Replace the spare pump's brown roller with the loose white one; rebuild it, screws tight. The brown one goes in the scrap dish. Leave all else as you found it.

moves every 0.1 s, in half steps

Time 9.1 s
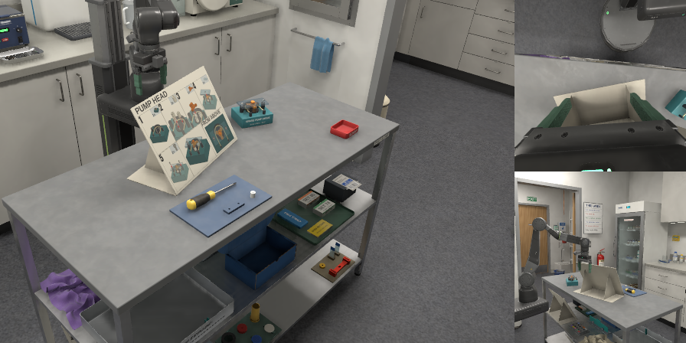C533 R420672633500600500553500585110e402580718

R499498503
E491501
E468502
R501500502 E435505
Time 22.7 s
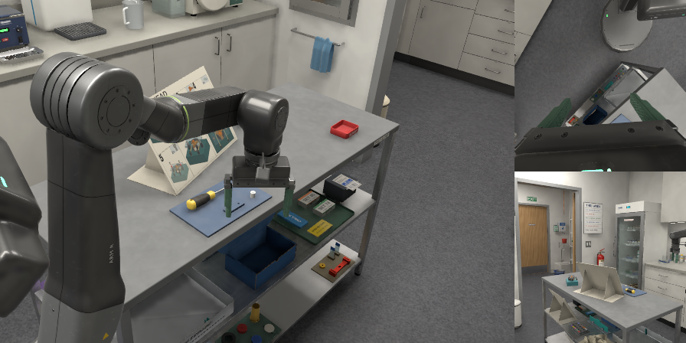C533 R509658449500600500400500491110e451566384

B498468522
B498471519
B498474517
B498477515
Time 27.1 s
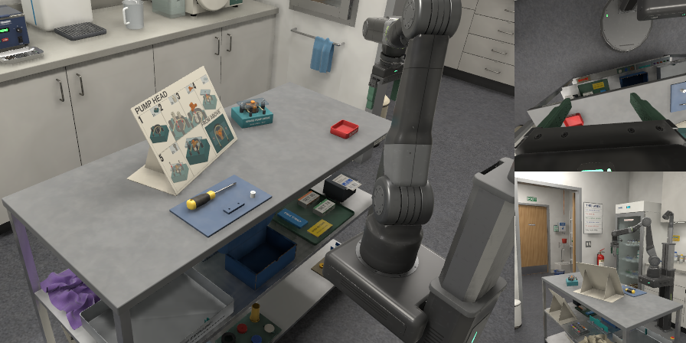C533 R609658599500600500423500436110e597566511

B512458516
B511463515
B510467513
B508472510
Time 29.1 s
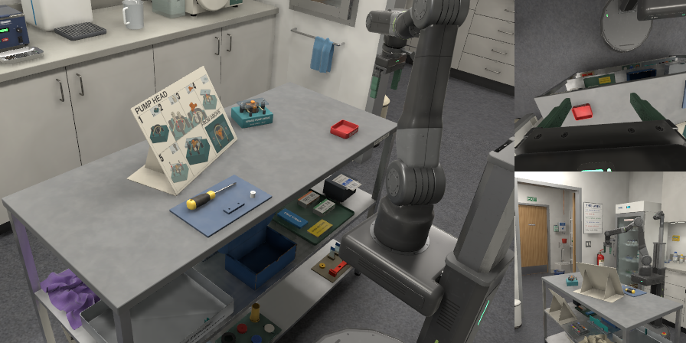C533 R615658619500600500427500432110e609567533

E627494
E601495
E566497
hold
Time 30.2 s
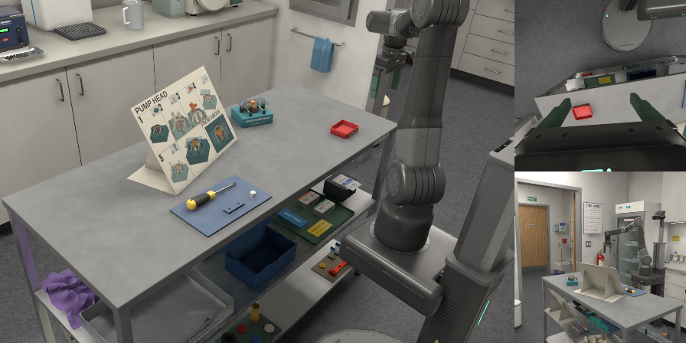C533 R615658619500600500427500432110e609567533

B517491500
B531483500
B541477500
B546475500
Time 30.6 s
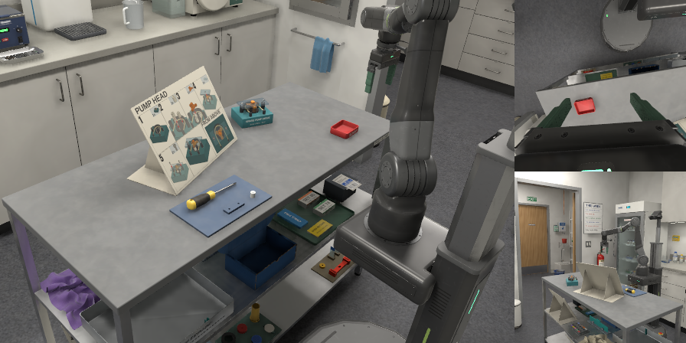C533 R612658628500600500427500432110e606567546

B545475499
B539479499
B527485500
B512494500
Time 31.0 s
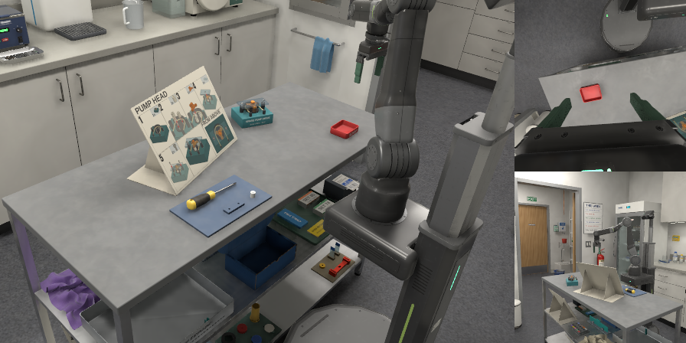C533 R607659650500600499427500432110e601566564

hold
hold
hold
hold
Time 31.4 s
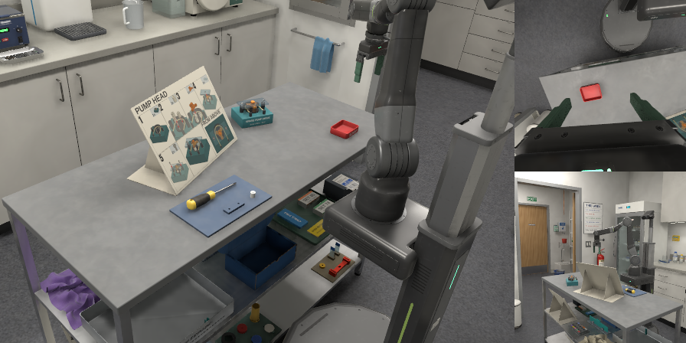C533 R607658650500600500427500432110e601566564

hold
hold
hold
R487500493499496499460
R471504487497492497460
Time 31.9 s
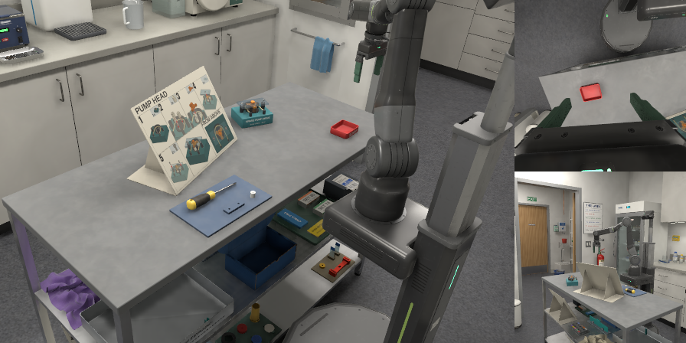C533 R606658650500600499428500431110e601567564

R445508476493486493460
R422510466491478489460
R401514457491472486476
R389516452490468485500
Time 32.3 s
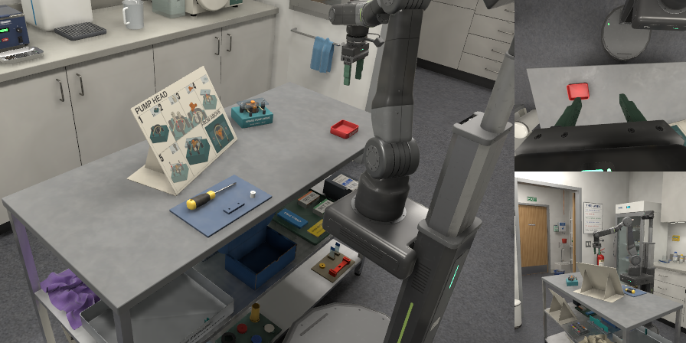C533 R590661644508599494439501421070e596566563

R386518449490468485500
R388518447490468485500
R392518440490468485500
R396516436491468483500
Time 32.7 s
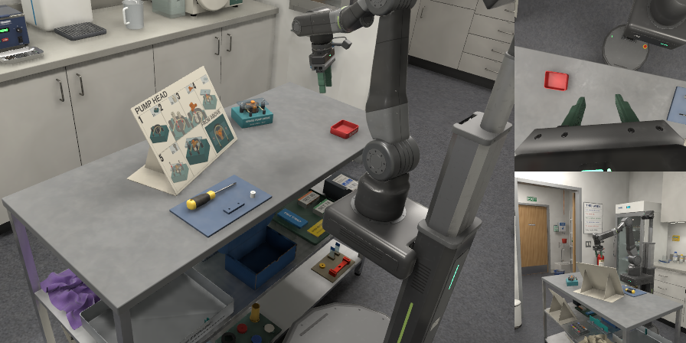C533 R569664634521597491457501410054e587567562

R400516429494468483500
R405516423494468483500
R411516417494470483500
R415518412497470483500
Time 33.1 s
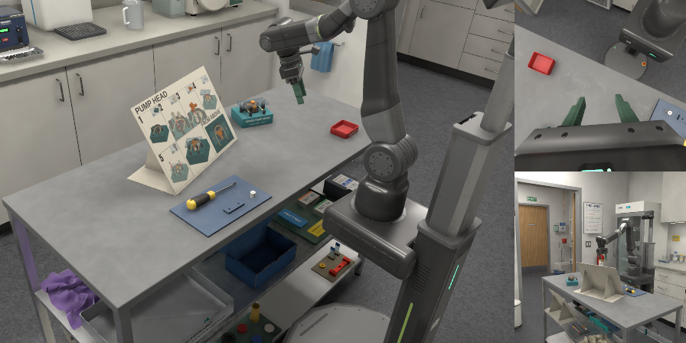C533 R548668619536593493480500402054e576569560

R418516410497470483500
R417516407497470483500
R416516408499470483500
R418518410502470483500
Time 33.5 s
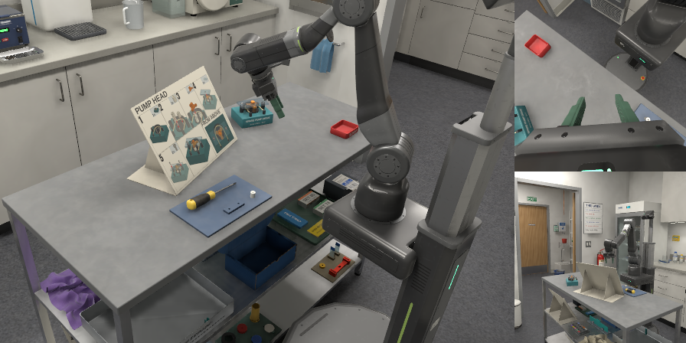C533 R527672597550586503505500400054e564572553

R419522411502470483500
R418528412501472484500
R418534418501472484500
R419542422504472484500
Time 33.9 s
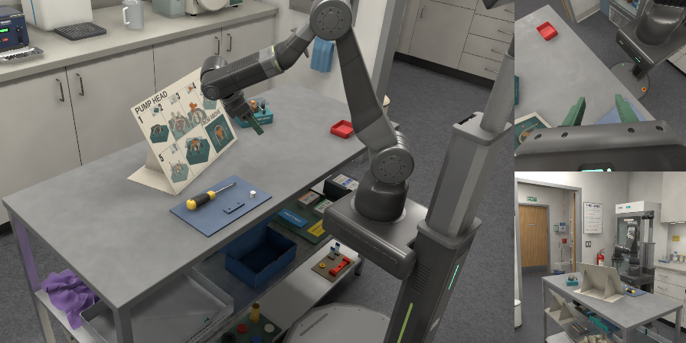C533 R512677580558580515525501403054e547580545

R418550427504472484500
R418556429505472486500
R420562434507474487500
R421566435507474487500
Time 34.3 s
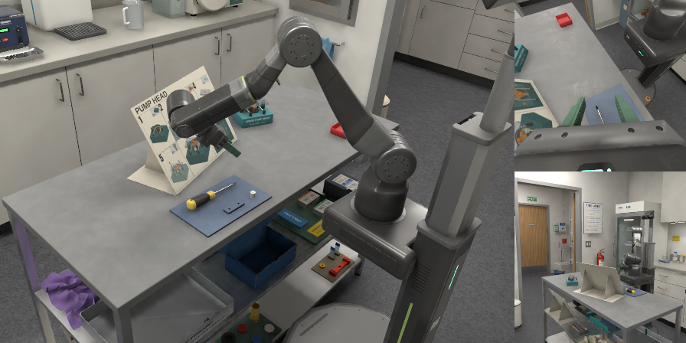C533 R491690563562571533547500412054e529594533

R420568436508474486500
R419568438509474487500
R419568438508472488500
R424566440510474490500
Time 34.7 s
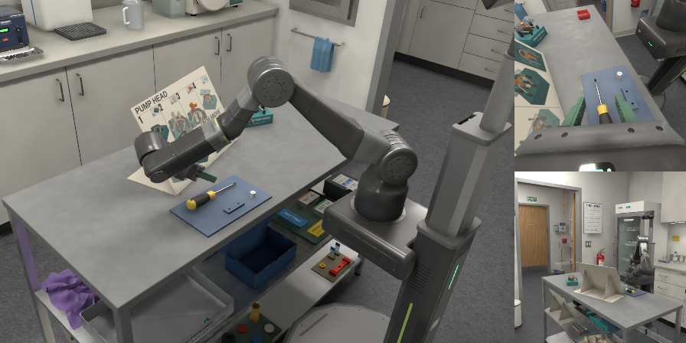C533 R473704549561561550563500423054e513616520

R446558458507482493500
R471546478503490497500
R490526493
R499508499500498500500
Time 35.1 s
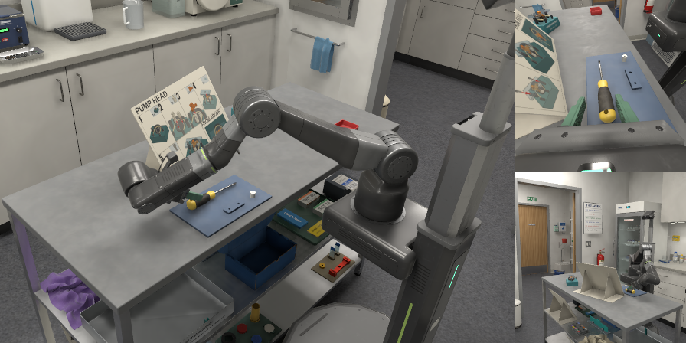C533 R465714542559557557570500429054e508630513

R501498501
hold
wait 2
R504498501
R504496501
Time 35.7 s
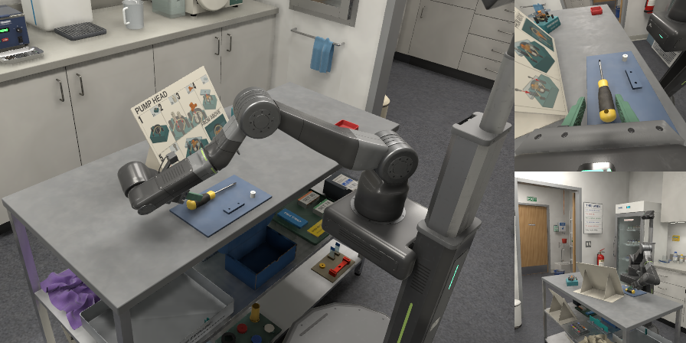C533 R465714543558557558570500429054e508630513

hold
hold
hold
R515500498500494500500
R527502498501488501500
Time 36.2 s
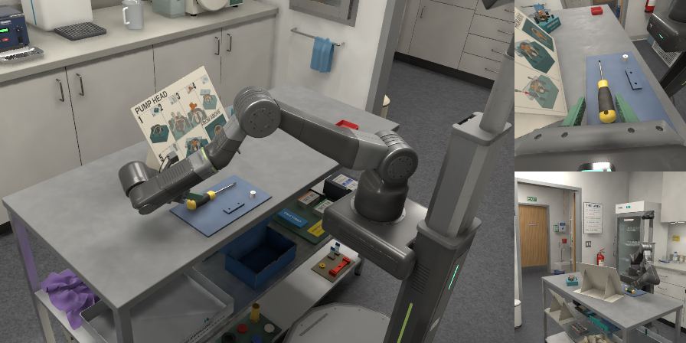C533 R465714543558557558571500429054e508629513

R524508498
R514518502
R507526507
R509528508
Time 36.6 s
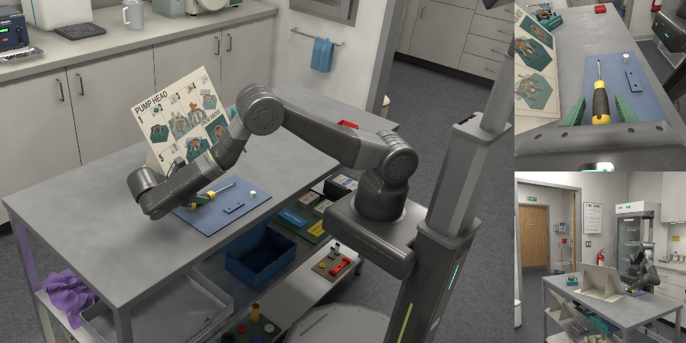C533 R469718543555557561574501433054e509628512

R509524508
R507518504
R504508501
hold
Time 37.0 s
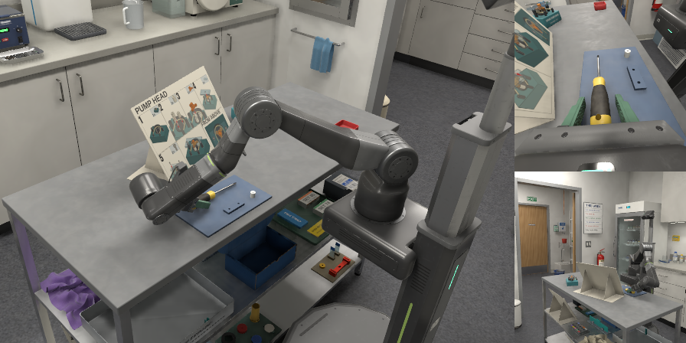C533 R470722544555557561574500433054e508630512

R501498501499500501460
R501498501499500501460
R503498500500500500460
R503498500500500500460
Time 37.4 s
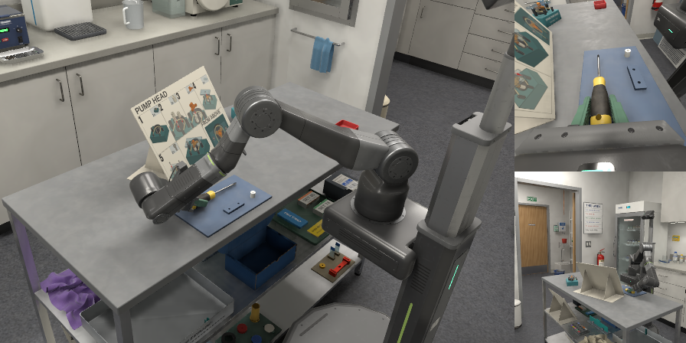C533 R470722544555557561574500433033e508629512

hold
hold
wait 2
R503480500
R503460503
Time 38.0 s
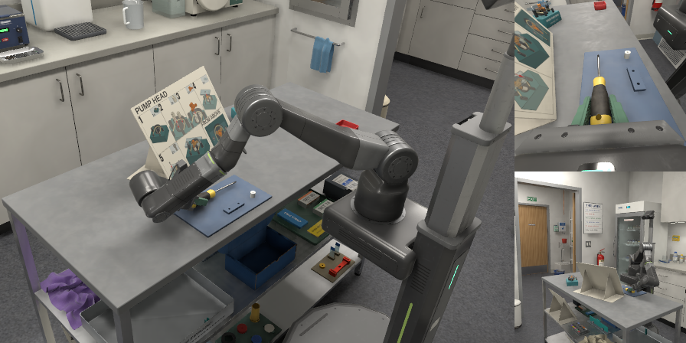C533 R470720544555558561574500433033e509628512

R501444517495504506500
R497436535488508510500
R494424560479514519500
R491418577475518526500
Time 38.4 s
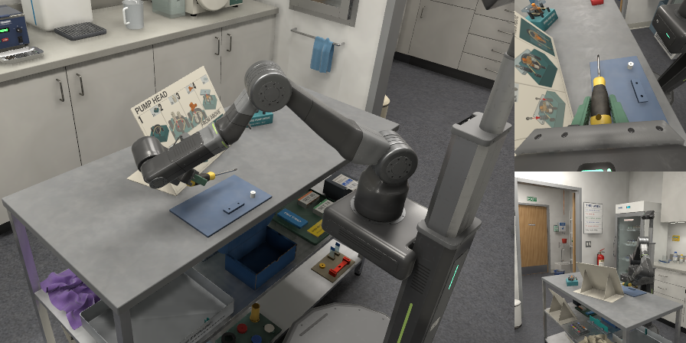C533 R469706553552570549569500427033e513616520

R496414589474520531500
R500416591473522532500
R505418592474522533500
R510418594477520533500
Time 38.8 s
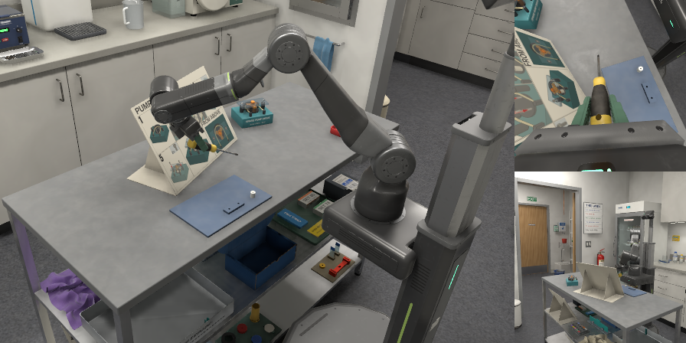C533 R469688573539588526556500417033e525598538

R515422599480522533500
R519428603481526535500
R522436611483532536500
R525440619486538539500
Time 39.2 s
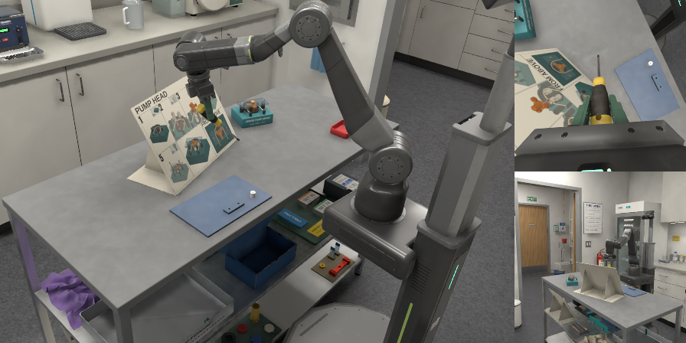C533 R472674596517598507537500407033e540586553

R529448628490544537500
R534456630493550537500
R539466632496556537500
R546470630500562538500
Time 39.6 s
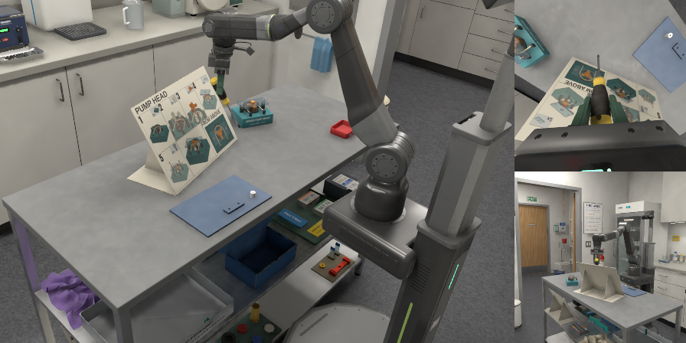C533 R479665625490599500498500400033e552581566

R551476624504566537500
R554480616510568534500
R550486604514570529500
R544488593515574525500
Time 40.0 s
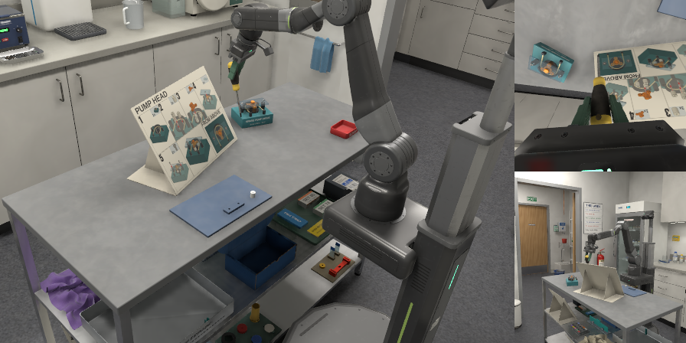C533 R490662649470594518449500414033e563577571

R538490585515576519500
R533492580515578514500
R523494576513582509500
R515494574512584505500
